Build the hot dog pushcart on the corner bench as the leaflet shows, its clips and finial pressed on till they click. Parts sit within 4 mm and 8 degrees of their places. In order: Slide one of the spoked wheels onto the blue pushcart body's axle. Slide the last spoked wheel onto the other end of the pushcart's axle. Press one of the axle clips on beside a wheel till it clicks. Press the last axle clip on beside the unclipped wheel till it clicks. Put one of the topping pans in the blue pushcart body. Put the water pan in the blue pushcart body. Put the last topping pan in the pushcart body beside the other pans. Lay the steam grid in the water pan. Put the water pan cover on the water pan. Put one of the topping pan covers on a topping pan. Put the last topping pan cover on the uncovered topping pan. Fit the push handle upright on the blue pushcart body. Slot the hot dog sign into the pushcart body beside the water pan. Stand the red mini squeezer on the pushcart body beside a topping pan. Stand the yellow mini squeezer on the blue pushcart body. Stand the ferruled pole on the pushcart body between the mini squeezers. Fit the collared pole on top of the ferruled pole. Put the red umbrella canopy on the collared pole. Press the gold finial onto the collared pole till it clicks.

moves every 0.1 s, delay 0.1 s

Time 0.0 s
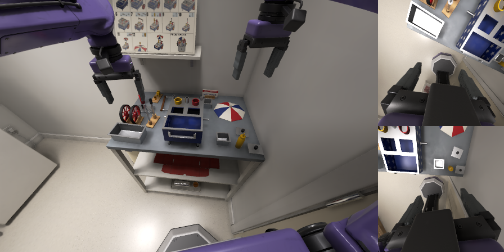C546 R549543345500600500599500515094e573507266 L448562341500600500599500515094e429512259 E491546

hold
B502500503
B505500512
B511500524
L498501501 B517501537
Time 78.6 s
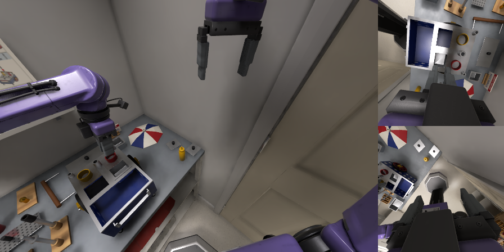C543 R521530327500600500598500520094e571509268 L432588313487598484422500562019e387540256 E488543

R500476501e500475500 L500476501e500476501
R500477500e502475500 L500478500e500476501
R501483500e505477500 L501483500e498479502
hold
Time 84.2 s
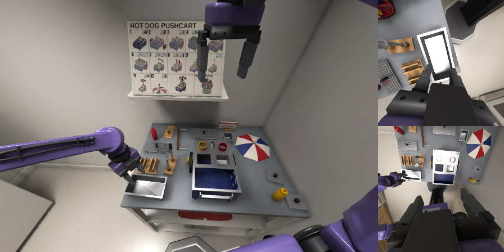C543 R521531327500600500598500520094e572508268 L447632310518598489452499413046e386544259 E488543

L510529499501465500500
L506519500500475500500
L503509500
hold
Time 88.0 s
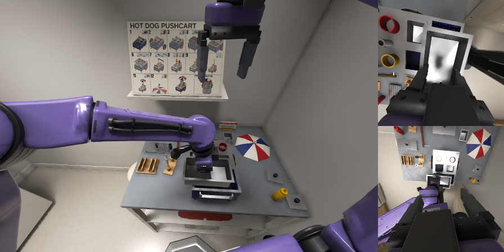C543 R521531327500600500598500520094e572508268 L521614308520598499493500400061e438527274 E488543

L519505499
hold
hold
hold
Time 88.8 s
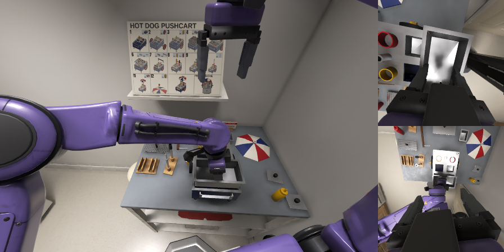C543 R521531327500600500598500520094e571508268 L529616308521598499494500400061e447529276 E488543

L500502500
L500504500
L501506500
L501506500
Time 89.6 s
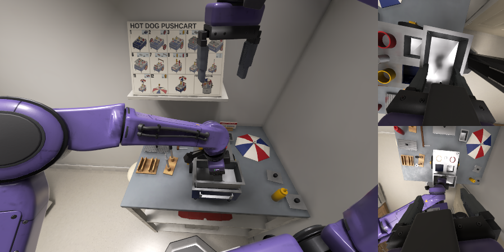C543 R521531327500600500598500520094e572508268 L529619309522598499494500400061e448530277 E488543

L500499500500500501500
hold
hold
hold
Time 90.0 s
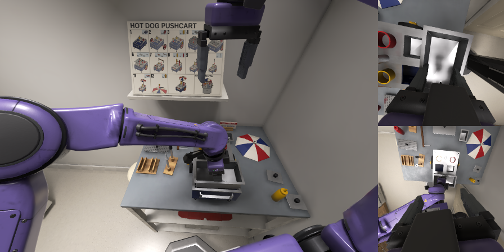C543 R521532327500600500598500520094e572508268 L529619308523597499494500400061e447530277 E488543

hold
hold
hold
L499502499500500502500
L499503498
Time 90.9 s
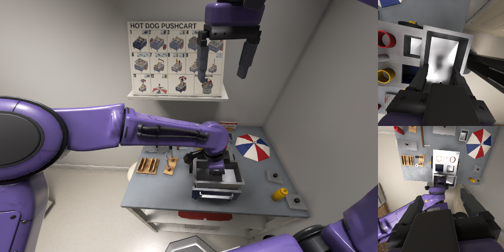C543 R521531327500600500598500520094e572508268 L529619308522597499495500400061e448530277 E488543

hold
hold
L499500498
L499497498
L499498499
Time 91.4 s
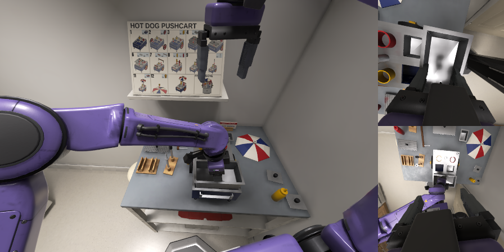C543 R521531327500600500598500520094e572508268 L529619308522598499494500400061e447530277 E488543

L498499500
L498502500
L498504500
hold
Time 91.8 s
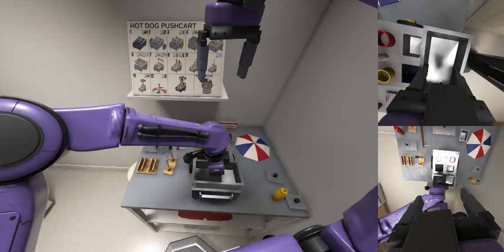C543 R521531327500600500598500520094e572508268 L528619308520598499494500400061e448530277 E488543

hold
hold
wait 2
L500501500
L500503500
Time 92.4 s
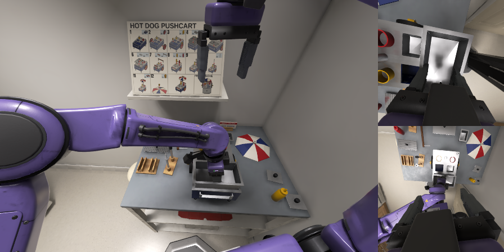C543 R521531327500600500598500520094e572508268 L528620308520598499494500400061e448530277 E488543

L500505500
L500506500
L500506500
L500506500
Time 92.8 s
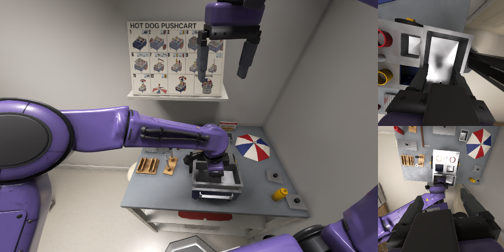C543 R521531327500600500598500520094e572508268 L528622308520598499494500400061e449531277 E488543

L500506500
L500506500
L500506499
L499506499
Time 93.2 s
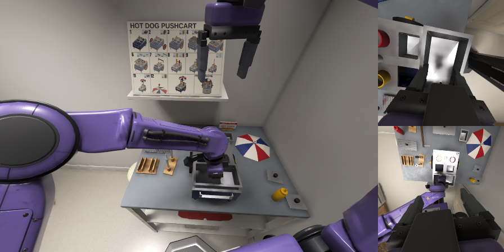C543 R521531327500600500598500520094e572508268 L528624308520598499494500400061e449532278 E488543

L499506499
L500506500
L500506500
L500506500
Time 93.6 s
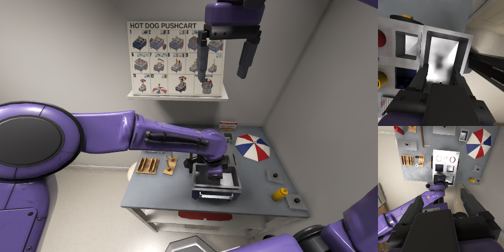C543 R521531327500600500598500520094e572508268 L528627308520598499494500400061e450533278 E488543

L500506500
L500506500
L500506500
L500506500
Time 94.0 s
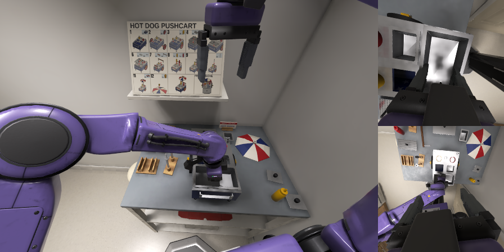C543 R521531327500600500598500520094e572508268 L528629308520598499494500400061e451534279 E488543

L500506500
L500506500
L500506500
L500504499
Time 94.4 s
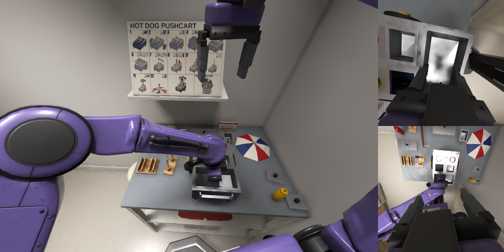C543 R521531327500600500598500520094e572508268 L528632308520598499494500400061e451535280 E488543

L499502499
L499501499
L499501500500500500500
hold
L499500500500500500490
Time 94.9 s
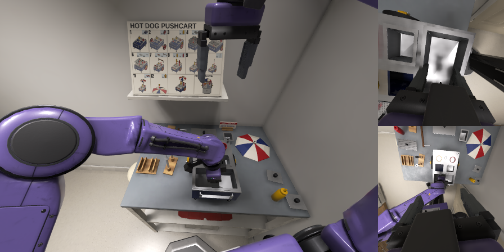C543 R521531327500600500598500520094e572508268 L528633308521598499494500400061e451535280 E488543

hold
hold
L500500500
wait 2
R513506517501492501460 L499484500
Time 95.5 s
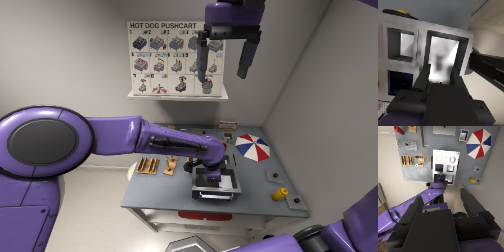C543 R521531327500600500598500520094e572508268 L528633308521598499494500400051e451535280 E488543

R526512535502484502460 L494469500
R536517549502478503460 L482461500500498499500
R538518552503477503470 L468464499500496499500
R537518551503477503500 L455469499500494498500e452479483
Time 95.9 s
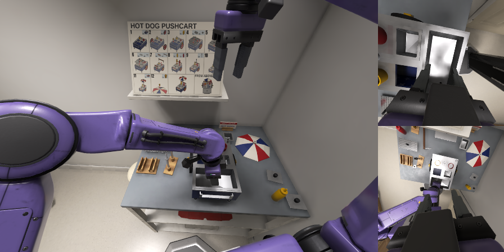C543 R528535337498600502594501535037e575510273 L526624308521598499495500400051e447531278 E488543

R536517550504477503500 L447472500500493497500e447482481
R536519548503477503500 L443477506500492497500e446489481
R535523548504477503500 L443481513500492497478e449494482
R534532545503478503500 L445487522500492497500e453502486
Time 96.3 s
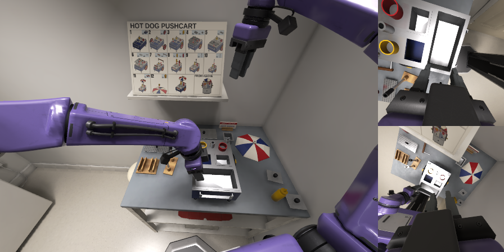C543 R542541355493600504579504561024e580516282 L509614309525597502503501400051e430524271 E488543

R530540541503479502500 L447492529500492497500e458507490
R524549532503482502500 L448497535500492498500e464511495
R518555524503486502500 L449501538501492498500
R513559517502488502500 L452506540501492497500
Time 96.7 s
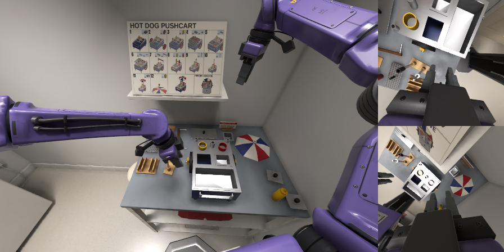C543 R553555369489599504561504579024e584524291 L489610318528596505513501401029e413526267 E488543

R510561513502489501500 L456510541501492497500
R509563512502490501500 L459517542500493497500
R508563512502490501500 L463523544501493498500
R508563512502490502500 L467530544501493498500
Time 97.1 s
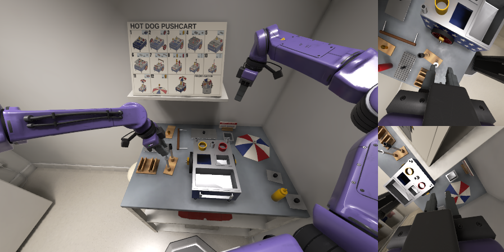C543 R557577375486599504548503587024e592532294 L473613333531595508522501402029e405532268 E488543

R508563511502489502500 L471534544501492498500
R509563511501490502500 L474537543501492497500
R509563511501490501500 L476538542501493497500
R509563511502490501500 L476539542502493497500e502539521
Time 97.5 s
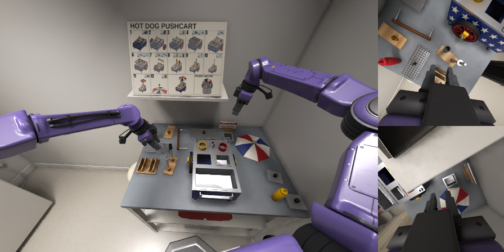C543 R560600379483599504536502593024e597542298 L462625349534594511531500405029e404543275 E488543

R508563511502489501500 L476538543502493498500e504542520
R509562511502490502500 L476538543502493498500e508544520
R509562512502490502500 L478536540501493497500e513542519
R509563511502490501500 L485525528501495498500e510529511
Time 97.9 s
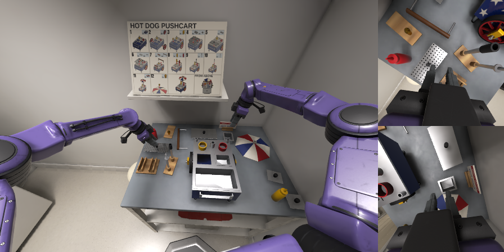C543 R563623384481598503524501597024e598552303 L453639364536592515539500408029e406557283 E488543

R508559511502490501500 L493512514
R506540507501493501500 L499502504
R503519503
hold
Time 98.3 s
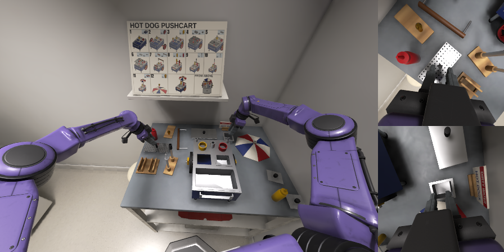C543 R566644387480598502512501599024e595563308 L449645371537592517542500409029e408565286 E488543

hold
hold
R498511502
R497522503500499500500
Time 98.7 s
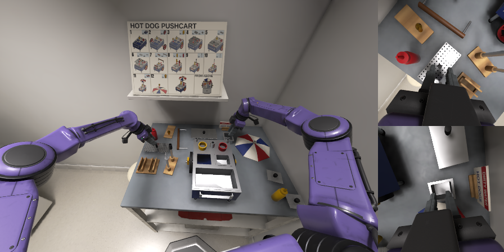C543 R566645388479598502511500599024e595564309 L449645371536592517543500410029e408565286 E488543

R496528502
R497525502
R497520501
R498514500
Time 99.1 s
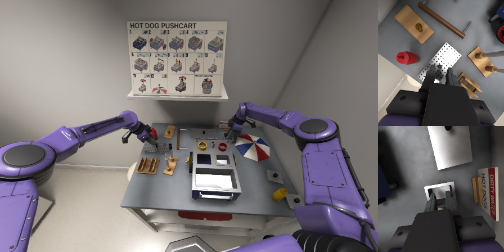C543 R565653388479598502511500599024e592568311 L449645371536592517543500410029e408565286 E488543

R500508500
R500503500501500500516
hold
hold
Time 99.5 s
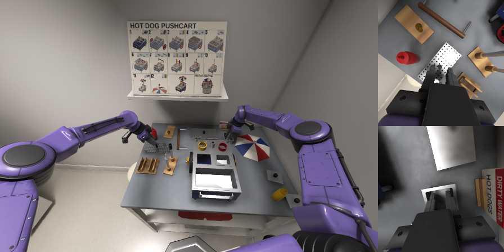C543 R565657389479598502511500599033e592571311 L449645371536592517543500410029e408565286 E488543

hold
hold
hold
R500479495500497500511
R500458490500494500500
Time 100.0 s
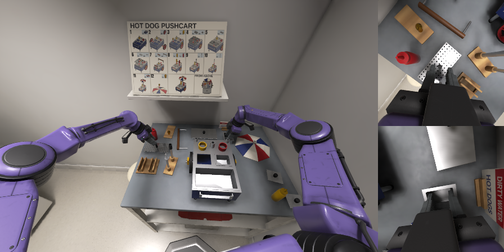C543 R565657388479598503510500599037e592571311 L449645371536592517543500410029e408565286 E488543

R499441485500491500500
R499437481499490499500
R498436479499489500500
R499437479499488500500
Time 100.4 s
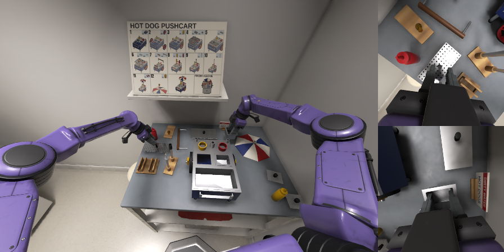C543 R565637383480598501500499600039e597561307 L449645371536592517543500410029e408565286 E488543

R499437479499488500500e510469480
R499436479499487500500
R498436478499487500500
R496437476499487500500
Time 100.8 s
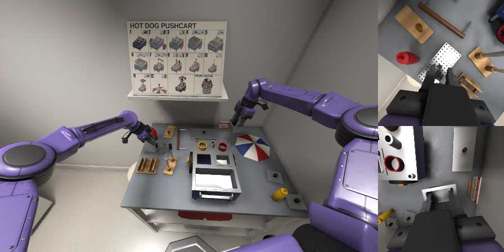C543 R564614376480598498485499599039e602550299 L449645371536592517543500409029e408565286 E488543

R491441471499486500500
R485448465499484500500
R475460457499480500500
R467473452499477500500
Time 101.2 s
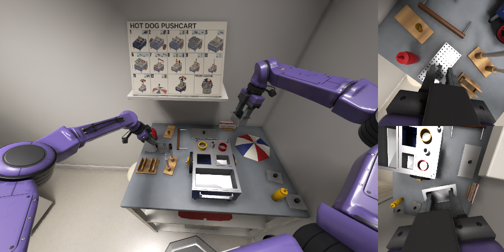C543 R561594365480598494467499594039e604541292 L449645371536592517543500410029e408565286 E488543

R462485449499476499500
R459494448500476499500
R458498447499477500500
R458499447499477500500
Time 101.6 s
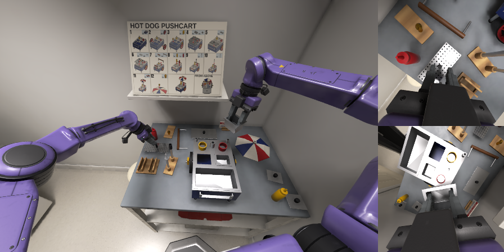C543 R547589348484598489441500581039e606537287 L449645371536592517543500410029e408565286 E488543

R458499447499477501500
R458500448499477500500
R457502449499476500500
R458506452499475500500
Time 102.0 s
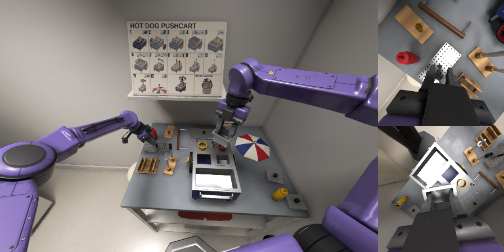C543 R532589329488598484421500562039e605535286 L449645371536592517543500410029e408565286 E488543

R462520465499473501500
R468536481499471501500
R480548504499473501500
R491554521499477501500
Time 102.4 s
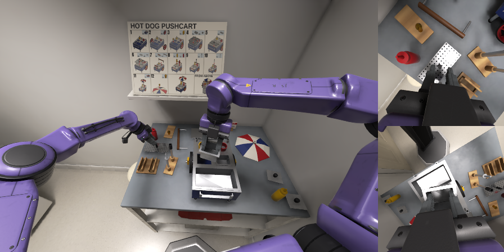C543 R519598319494598481405500532039e598533291 L449645371536592517543500410029e408565286 E488543

R499556532500481501500
R502553532500484501500
R502537523501489500500
hold
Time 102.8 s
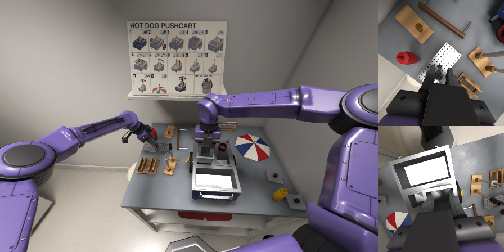C543 R518617329498598479400500509039e590538300 L449645371536592517543500410029e408565286 E488543

R500505503501498500500
hold
hold
hold
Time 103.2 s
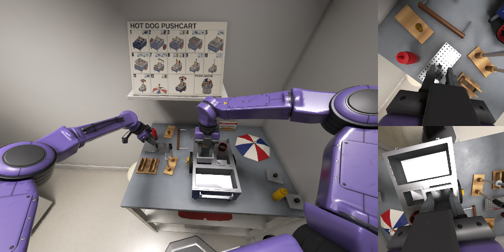C543 R518619331499598480400500506039e589540303 L449645371536592517543500410029e408565286 E488543

hold
hold
R500500500
R500503501
R499505501
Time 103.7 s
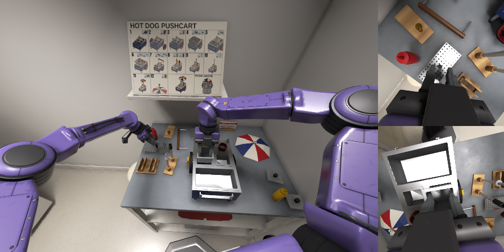C543 R518619330499598480400500506039e589540302 L449645371536592517543500410029e408565286 E488543

R499506501
R499506501
R500507500
R500507500
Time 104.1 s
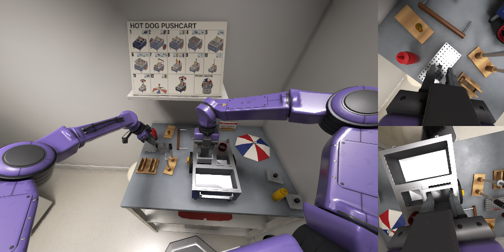C543 R518621331499598480400500506039e588541303 L449645371536592517543500410029e408565286 E488543

R501507499
R500506500
R500506500
R500506500
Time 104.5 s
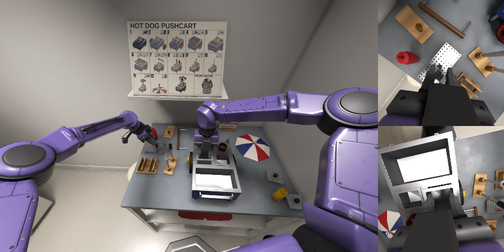C543 R518624331499598480400500506039e588542304 L449645371536592517543500410029e408565286 E488543

R500507500
R500507499
R500507500
R500506500
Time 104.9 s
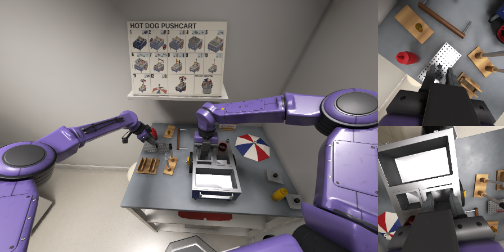C543 R518626331499598480400500506039e588543305 L449645371536592517543500410029e408565286 E488543

R500506500
R500506500
R500507499
R500507500
